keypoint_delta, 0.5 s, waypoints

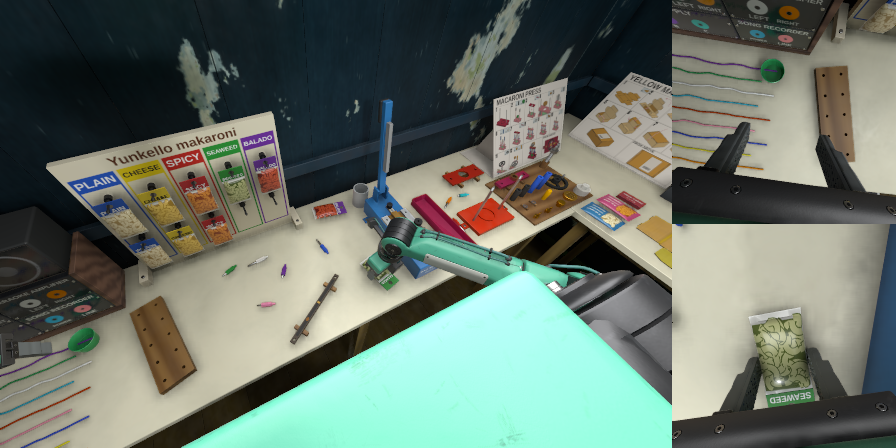R 136 729 416, -10 99 13, 76 -1 65, 51. L -541 515 116, -15 94 31, 90 0 43, 73. Base. Camera 748, 1 77 63, 100 -1 0

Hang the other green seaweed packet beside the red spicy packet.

R490455497503500507488497510 L500500500 B500500500
